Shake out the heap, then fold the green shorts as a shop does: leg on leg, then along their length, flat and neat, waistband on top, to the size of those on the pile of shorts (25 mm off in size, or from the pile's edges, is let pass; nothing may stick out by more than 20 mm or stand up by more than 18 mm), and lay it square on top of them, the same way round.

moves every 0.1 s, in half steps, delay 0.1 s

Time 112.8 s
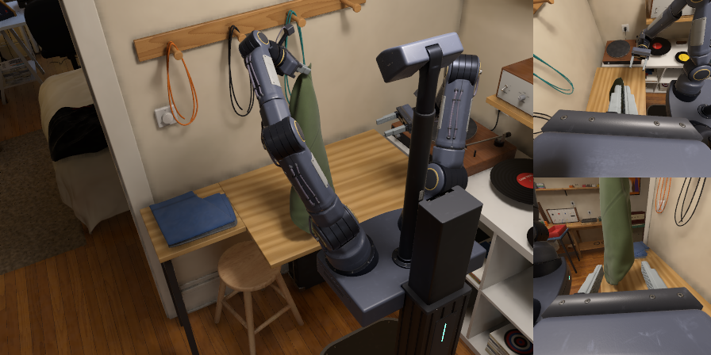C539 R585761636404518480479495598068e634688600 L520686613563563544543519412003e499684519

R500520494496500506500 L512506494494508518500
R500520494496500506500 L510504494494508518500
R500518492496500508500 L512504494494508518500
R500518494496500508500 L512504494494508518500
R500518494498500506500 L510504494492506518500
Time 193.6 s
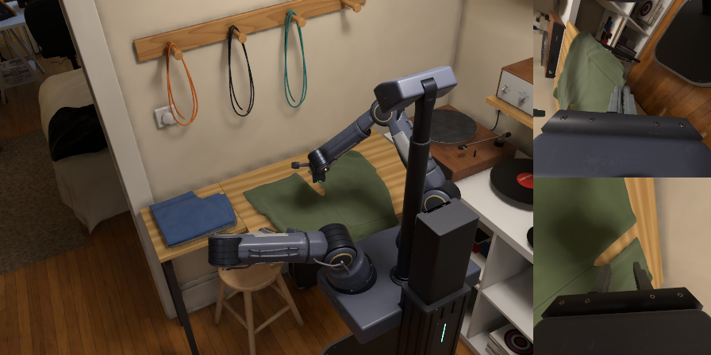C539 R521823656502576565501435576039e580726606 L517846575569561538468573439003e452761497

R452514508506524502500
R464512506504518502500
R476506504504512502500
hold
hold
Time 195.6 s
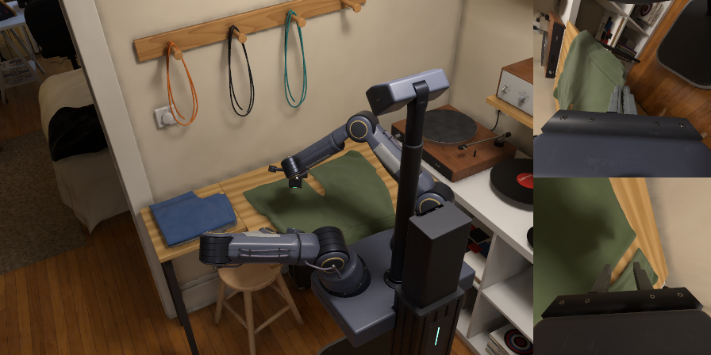C539 R506826654510574566511433573039e562735602 L517846575569561538468573439003e444762500

L524500510 B500512500
L526500510 B500513500
L526498512 B500514500
L528498512 B500515500
L528498512 B500515500
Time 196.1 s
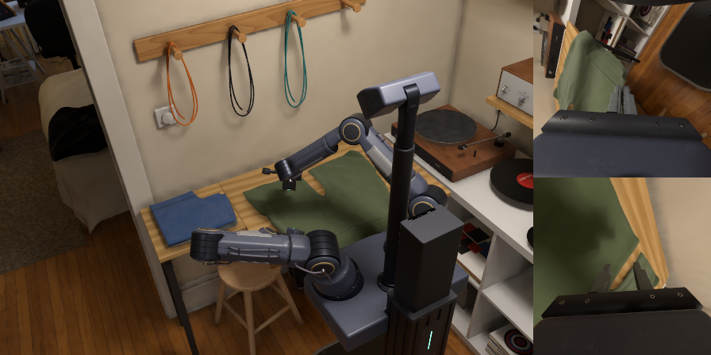C539 R500826651510574566511433573039e556735599 L517846575570561538468573439003e437762505

L530498512 B500515500
L530498514 B500516500
L532498514 B500517500
L530498514 B500517500
L532500514 B500517500
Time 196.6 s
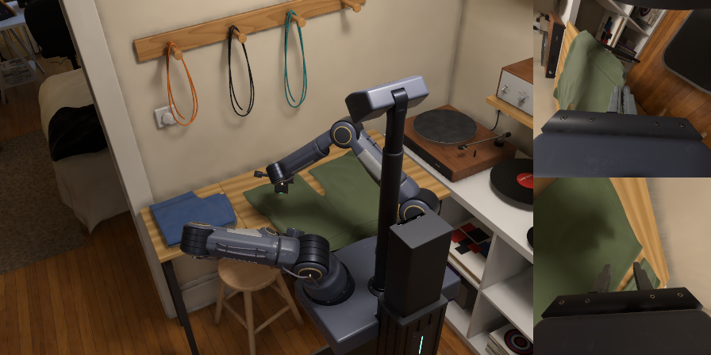C539 R492826647510574566511433573039e548735595 L517846575570561538468573439003e429762512

L534500514 B500517500
L534498514 B500517500
L532498514 B500517500
L532498514 B500517500
L534498514 B500518500
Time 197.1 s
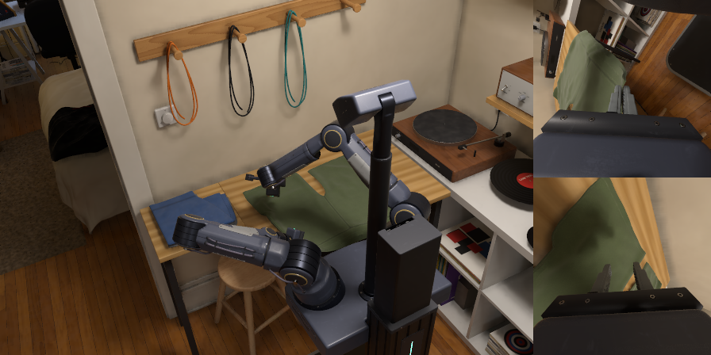C539 R484826643510574566511433573039e540735591 L517846575570561538468573439003e424762521

L532498514 B500518500
L532498514 B500517500
L532498514 B500516500
L532500514 B500516500
L528500512 B500516500
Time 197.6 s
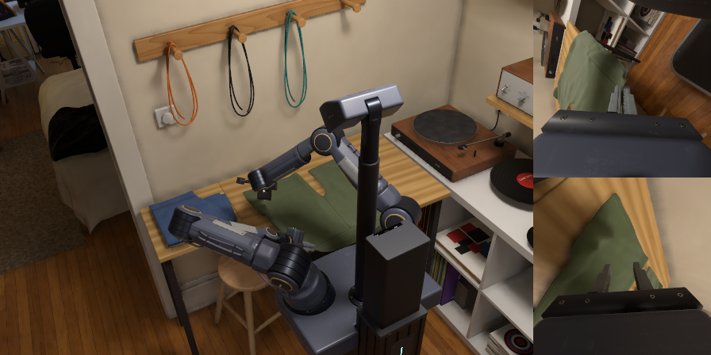C539 R476826639510574566511433573039e532735587 L517846575570561537468573439003e420762529

L528498512 B500515500
L530498512 B500515500
L528500512 B500515500
L524500512 B500514500
L522498510 B500513500
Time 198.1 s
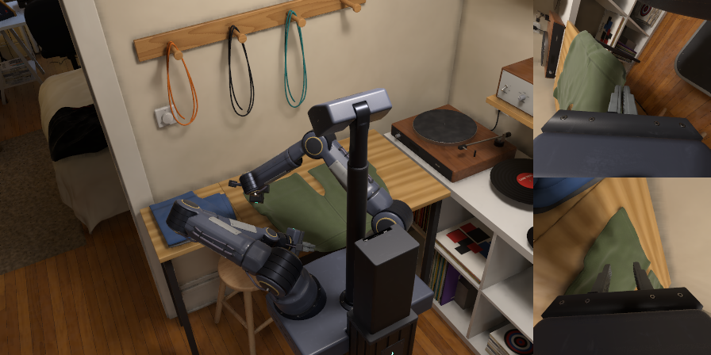C539 R469826635510574566511433573039e525735583 L516846575570561538468573439003e418761535

L524498510e514504524 B500512500
L522498508 B500511500
L520498508 B500510500
L518500508 B500510500
L516500506 B500508500
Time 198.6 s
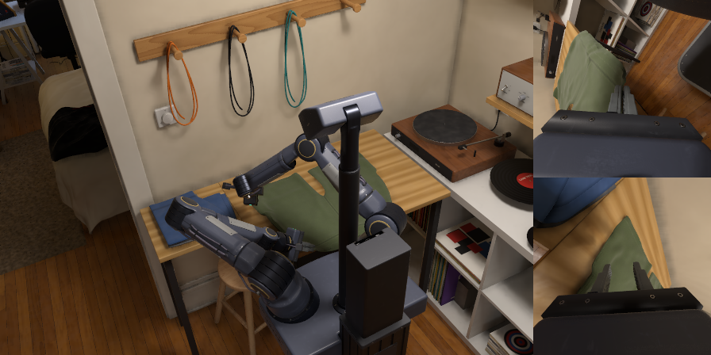C539 R464826633510574566511433573039e519734581 L516846575570561537468573439003e416762539

L514498504 B500507500
L516498504 B500507500
L512500504 B500506500
L508500502 B500504500
L508498502 B500503500
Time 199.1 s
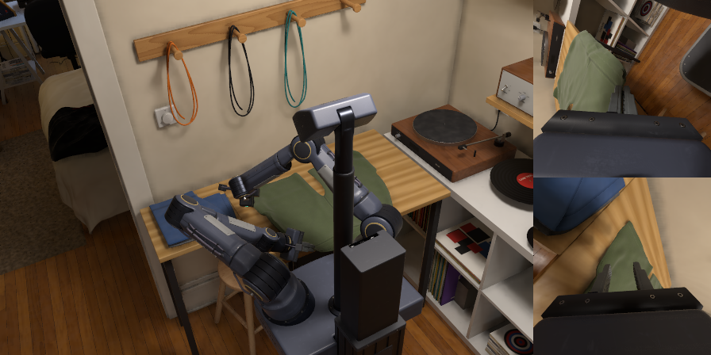C539 R461826631510574566511433573039e517734579 L516846575570561538468573439003e416762541

L506498502 B500502500
hold
hold
R502500500
R502508500496504502500
R504518500492508502500
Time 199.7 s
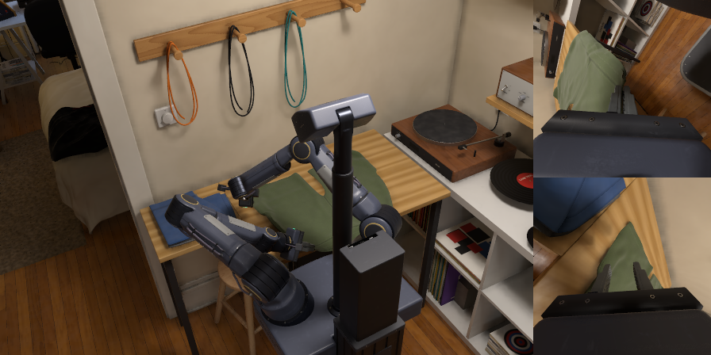C539 R461826631510574566511433574039e516735579 L516846575569561538468573439003e416761541

R506530502488514504500
R506540502484518504500
R506544504482520506500
R506546504482520506500
R506544504482520506500
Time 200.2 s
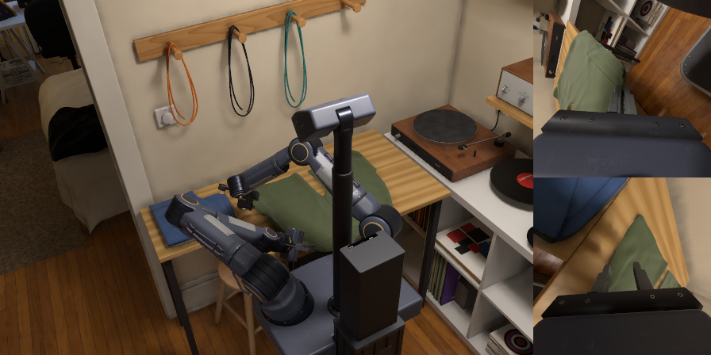C539 R461836632516583554525444579039e515743586 L516846575569561538468573439003e416761541

R504540502482518506500
R504534502486514506500
R504524500490510504500
R502512498494506502500
hold
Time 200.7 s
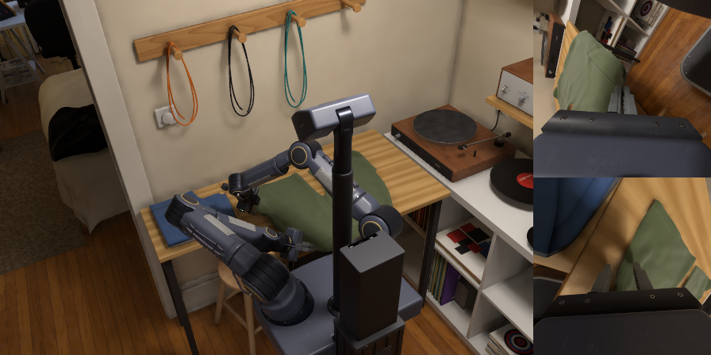C539 R462845633518590540538456581039e515750590 L516846575569561538468573439003e416761541

hold
hold
R502500500
R502506500
R502510500
R502510498
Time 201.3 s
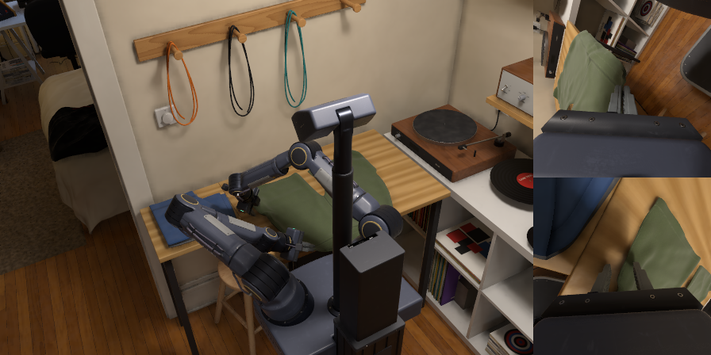C539 R462847633519590539538456581039e515751591 L516846575569561538468573439003e416761541

R504508498
R502498498
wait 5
R502498500
R506498502
R508498506
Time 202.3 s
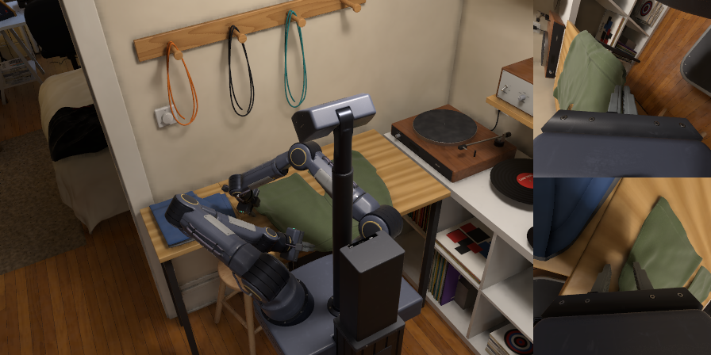C539 R463847633519590539538456581039e515751591 L516846575569561538468573439003e416761541

R512498510
R514498514
R516498516
R516498516
R516498516
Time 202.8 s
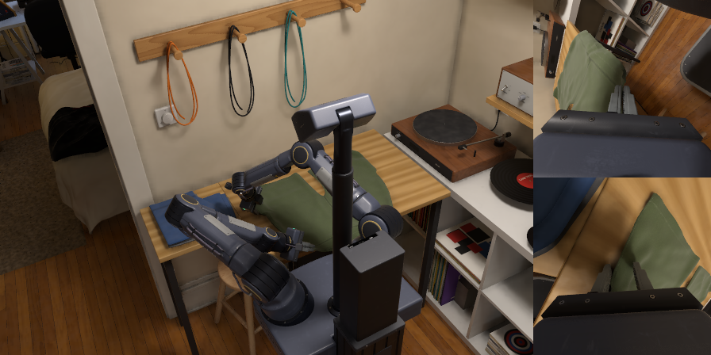C539 R466847637519590539538456581039e517751593 L516846575569561538468573439003e416761541

R514498514
R512498510
R510498508
hold
hold
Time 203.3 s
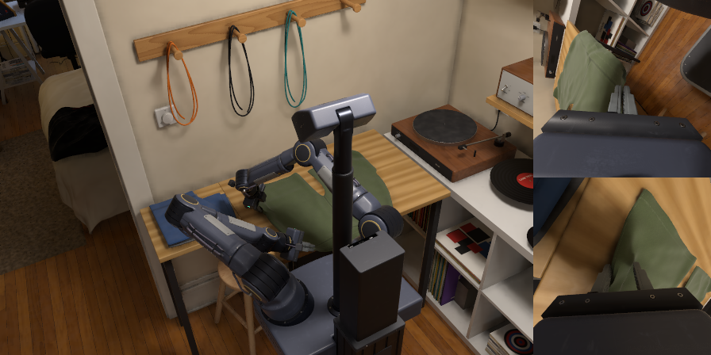C539 R468847640519590540538456581039e519751594 L517846575569561538468573439003e416761541

hold
R502496498504500498500
R502494498508500496500
R504490500510498496500
R504488502512498494500
R504486502516498494500
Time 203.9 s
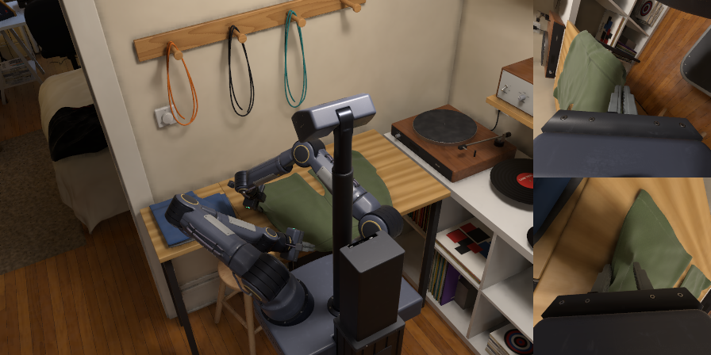C539 R469845640521586546536450578039e517749592 L517846575569561538468573439003e416761541

R504488502516496492500
R506490504516496492500
R506492504516496494500
R504492508518494494500
R504492512518494494500
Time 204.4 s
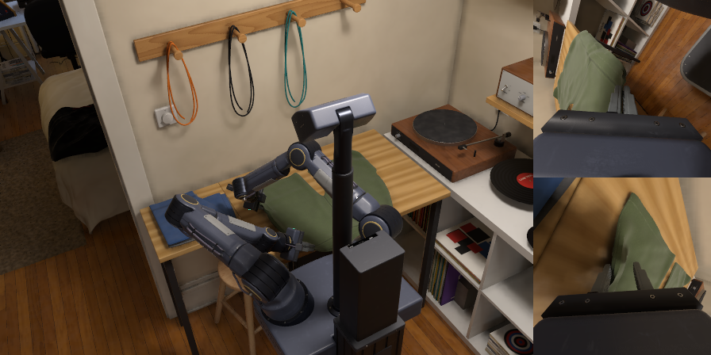C539 R469843641524578558530437572039e513748587 L516846575569561538468573439003e416761541

R504492516514494494500
R504492520512494494500
R502496516510494496500
R502498510508496498500
R502498506506498498500
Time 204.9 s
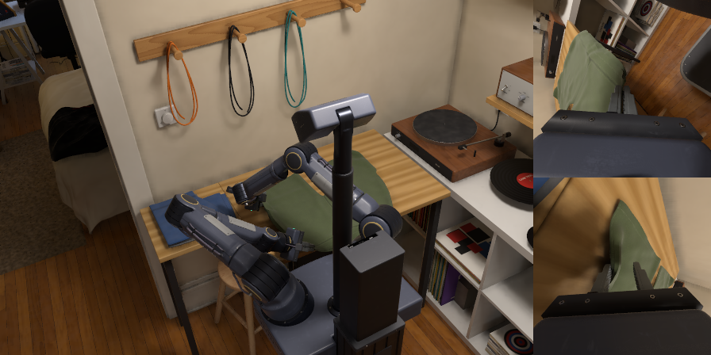C539 R470842646524569568523428565039e510749585 L516846575569561538468573439003e416761541

hold
hold
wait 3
R504498500
hold
hold
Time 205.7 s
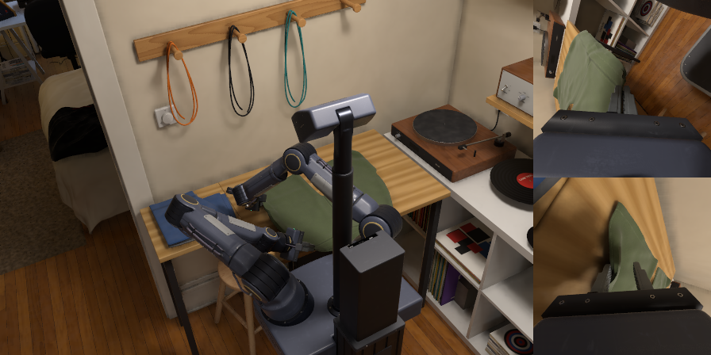C539 R470842646525568569522427564039e510749585 L516846575569561538468573439003e416761541

hold
R498500506
R494502512
R492504518
R490504522
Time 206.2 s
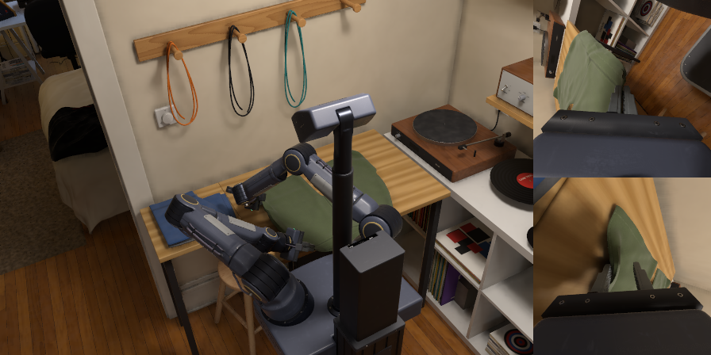C539 R469843649525568569522427564039e510752586 L516846575569561538468573439003e416761541

R488502528
R488502530
R486502530
R484500530
R486500526
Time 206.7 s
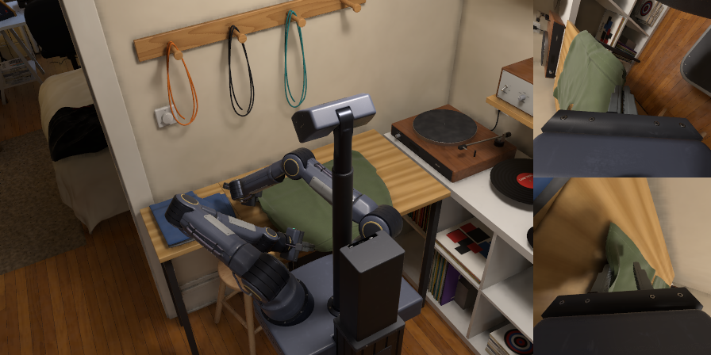C539 R464844657525568569522427564039e509759588 L516846575569561538468573439003e416761541

R488500524
R490500520
R492498514
R498498506
hold
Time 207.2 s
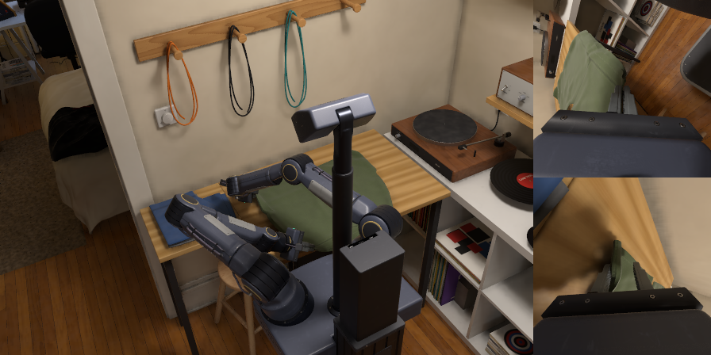C539 R462844661525568569522427564039e508764589 L516846575569561538468573439003e416761541

hold
hold
hold
hold
R502498498500500500461
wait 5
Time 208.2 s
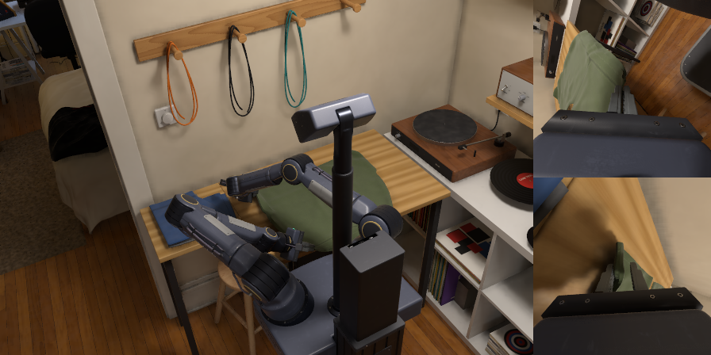C539 R462844661525568569522427564014e508764589 L516846575569561538468573439003e416761541

hold
hold
hold
hold
R504488500500502506500 L504492500500502504500
R506478502498506512500 L506486500498504510500
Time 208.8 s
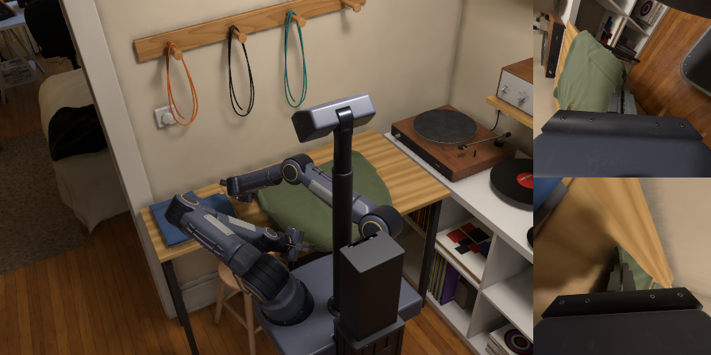C539 R462843661524568569523427564002e508763589 L516846575569562537468573439003e417760541

R510464504498508518500 L508478502496504514500
R514458504496510520500 L510474502494506518500
R516450504496512524500 L512472502494508520500
R518450504496514526500e534450506 L514470506494508522500
R520452506496514526500 L514470506494508524500
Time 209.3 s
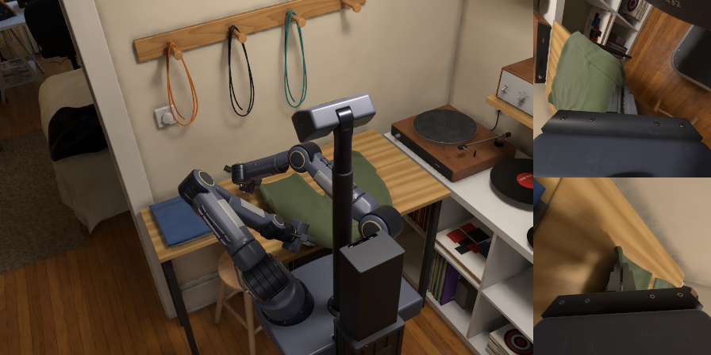C539 R466831663516575564546437563002e516751592 L519838577559576529451562438003e435736544

R522450508496514526500 L516468506494508524500
R524452508496514526500 L516470504494508522500
R522456508496512526500 L516472506494508522500
R524458510496512526500 L516472506494508524500
R526458510496514526500 L516472506494508524500
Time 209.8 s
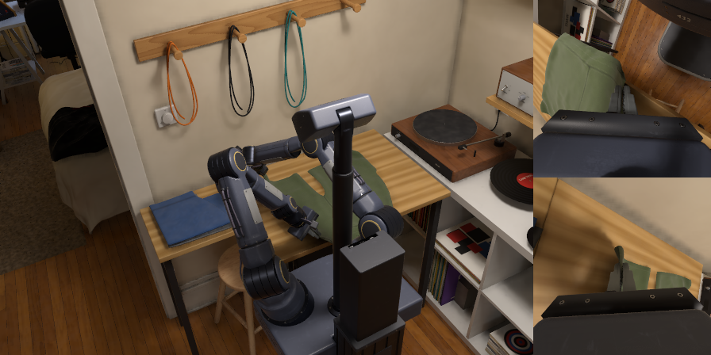C539 R471821665506580560564451559002e528739594 L523832578545587522437548439003e462716537

R530460510496514526500 L518474506494508522500
R530462510496514526500 L518474506494508522500
R532462512496514526500 L518474506494508524500
R534462514496514526500 L518474506494508524500e578486476
R538464514496512526500 L520476506494508524500
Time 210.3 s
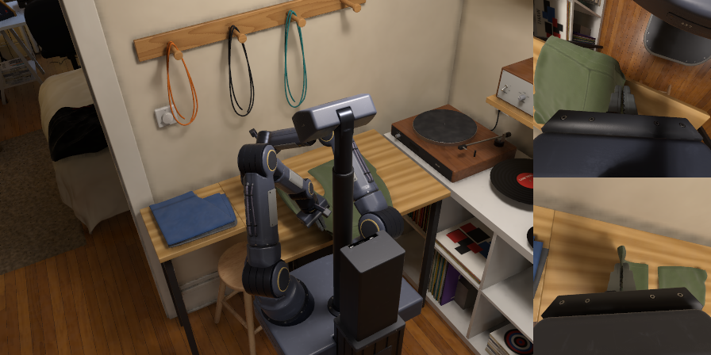C539 R479810669494582557581471550002e542731595 L527825580527595514424530442003e484709530

R538468514496512526500 L520478506496506522500
R538468514496514524500 L520478508496506522500
R536472514496512522500 L518480506494506520500
R528478510498508518500 L514484504496506516500
R522484508498506514500 L510490502498504510500
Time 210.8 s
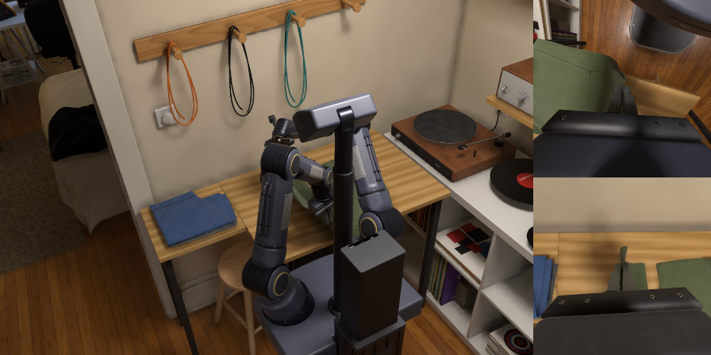C539 R489803673482581556590490542002e555725595 L532820582510599508417512446003e497710527

R512490502 L506494500498502506500
R502494500500502502500
L500498498
hold
hold
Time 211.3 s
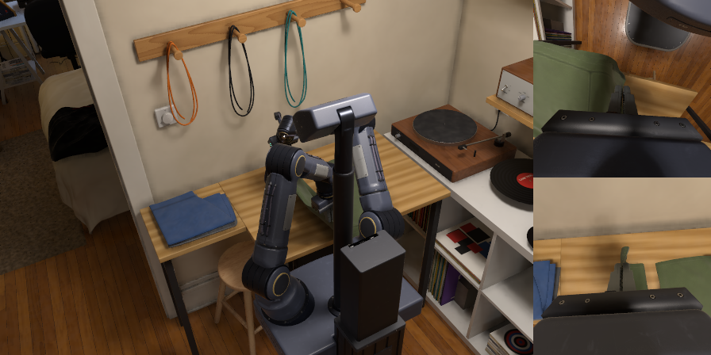C539 R490802674481581555591494541002e557725595 L533819583507600507416510447003e499710527

hold
R498498496
hold
R498498496
hold
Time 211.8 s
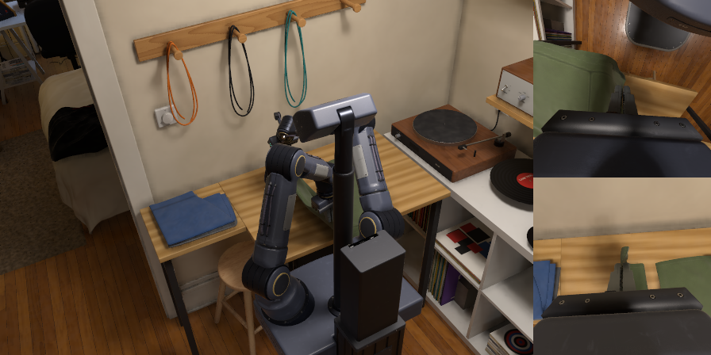C539 R490802674481581555591494541002e557725595 L533819583507600507416510447003e499710527

hold
B500497500
B500487500
B500474500
B500461500
B500450500
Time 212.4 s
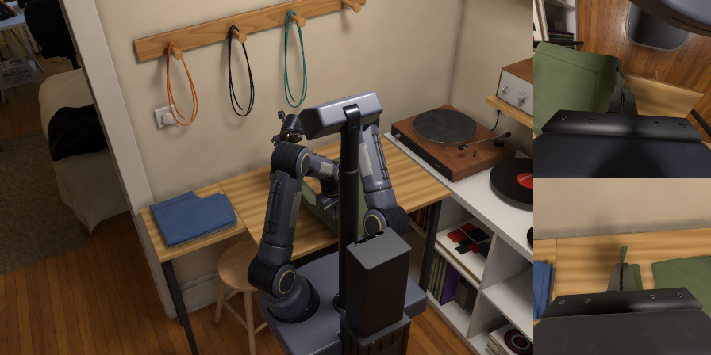C539 R498802678481581555591493541002e566725599 L541819587507599507416510447003e507710531

B500442500
B500439500
R500498498 B500439500
B500442500
B500448500
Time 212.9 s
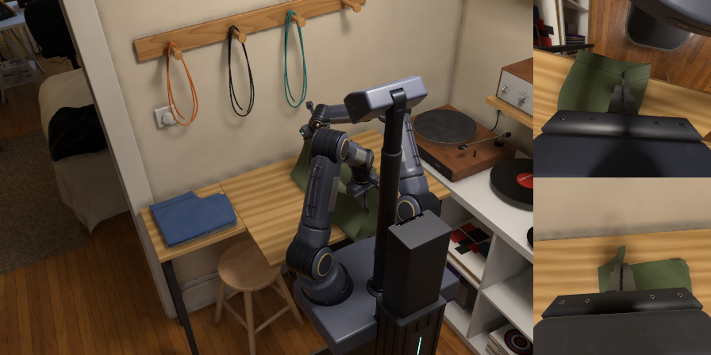C539 R530803694481581555591494541002e594725613 L573819603507600507416510447003e536710546

L496498496 B500455500
B500466500
B500480500
hold
hold
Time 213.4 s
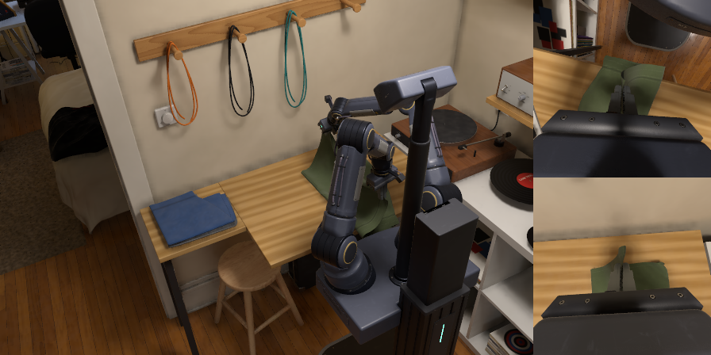C539 R540802699481581555591494541002e607725620 L584819608507600507416510447003e549710552

hold
hold
hold
hold
hold
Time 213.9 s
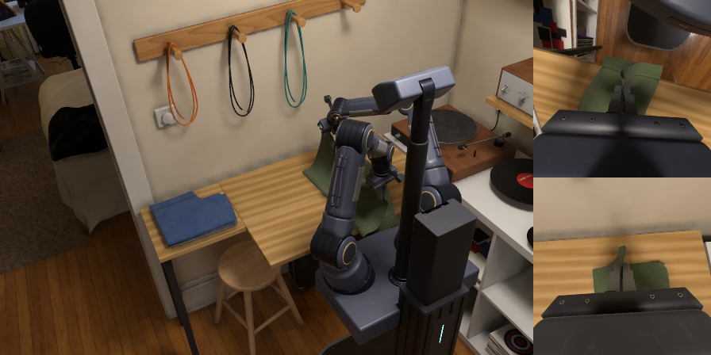C539 R541803699481581555591494541002e607725620 L584819608507600507416510447003e549710552

hold
hold
hold
hold
hold
hold
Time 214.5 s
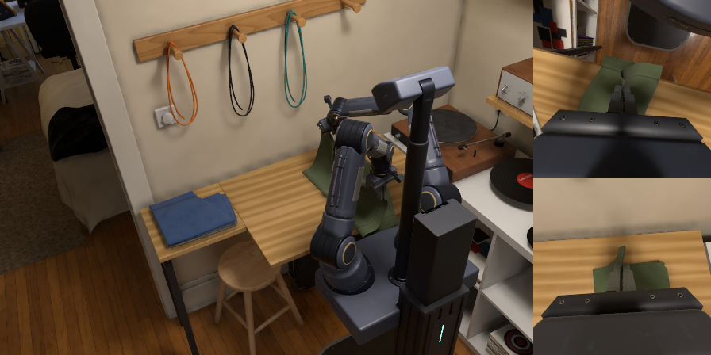C539 R540803699481581555591494541002e607725620 L584819608507600507416510447003e549710552

hold
hold
R508502502498502504500 L504500500500500502500
R518508506494506508500 L506504500498500504500
R528514510490508512500 L510508502496502508500
R534518512488510516500 L512510504494502510500
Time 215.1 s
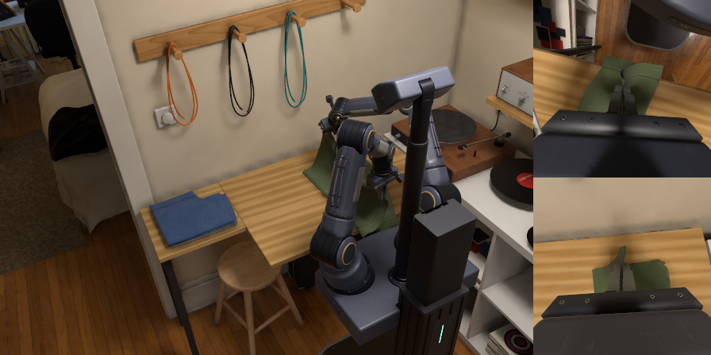C539 R543804700479582553592498538002e611726622 L585820609505600506416507447003e552711554

R538522514486512518500 L516514504492502512500
R538524514484512520500 L516516504492502512500
R538526514484512520500 L516516504494502512500
R538528514484514520500 L516518504494502512500
R536530512486514518500 L514518504492504512500
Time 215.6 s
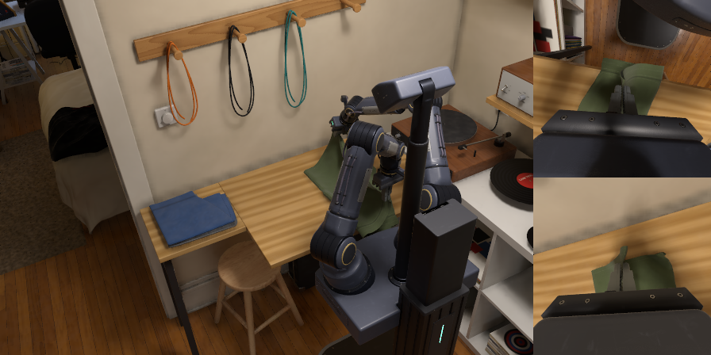C539 R553811705471585544595519527002e622731627 L589824611494600499415494448003e561718559

R534530512486512518500 L512518504492504512500
R534532512484512520500 L512518504492502512500
R534532512484514520500e550546524 L514520504494502512500
R530532510484514520500e552552522 L514520504494502510500
R528532510484512520500e550556520 L512520502492502512500
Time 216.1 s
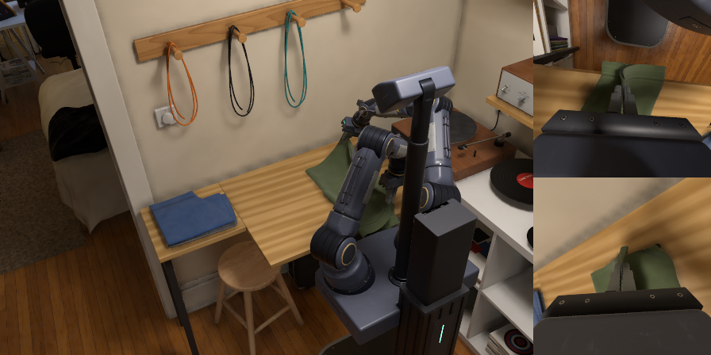C539 R563820709461584536592538511002e633741632 L593830612482598493415481451003e569727564

R526534510486512520500e548560520 L510522502492502512500
R526536508486514520500e548562518 L510524502494502512500
R526538508484514520500e544564514 L508524502494502512500
R524540508484512518500e540570512 L508524502492502512500
R522542508486512518500 L508526502492502512500
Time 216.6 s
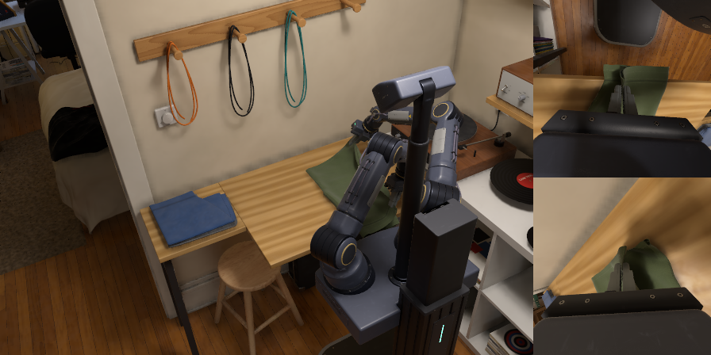C539 R570830712449581529583555493002e646758636 L596836614471595486417468455003e576738568

R522542506486514520500e534568506 L508526502494502512500
R520540506486514518500e530570504 L508526502494502510500
R518538504486512516500 L508524502494502510500
R512530504490508514500 L504518500494502508500
R508520502492506510500 L502512498496502506500
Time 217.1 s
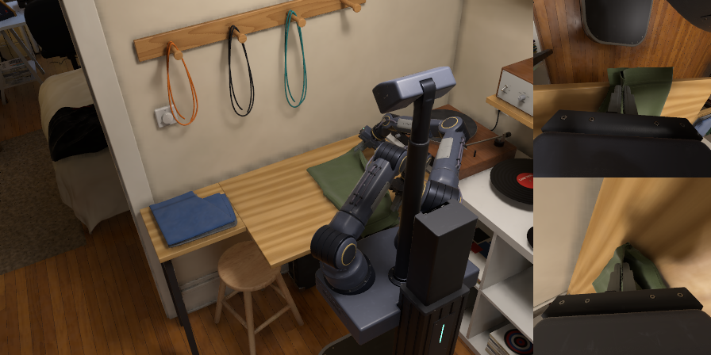C539 R576842714439575525571566475002e652774637 L598844615461590480420456459003e581750572

R504510500 L500506498
hold
hold
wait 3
R498498500
R498500502
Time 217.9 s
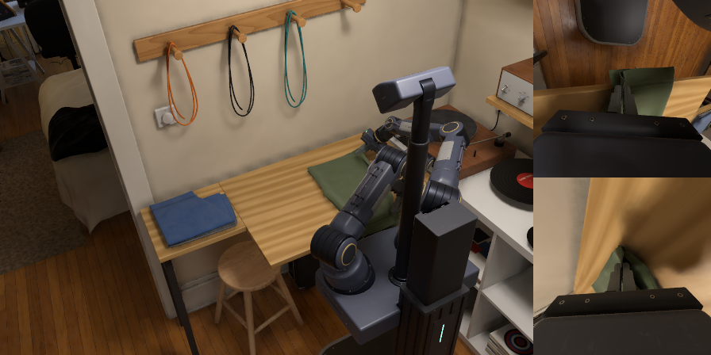C539 R576844714438575524570567473002e652776637 L598844615460589480420455460003e582751572

hold
hold
R498498498
hold
R500498498500500500521 L500500498500500500520
hold
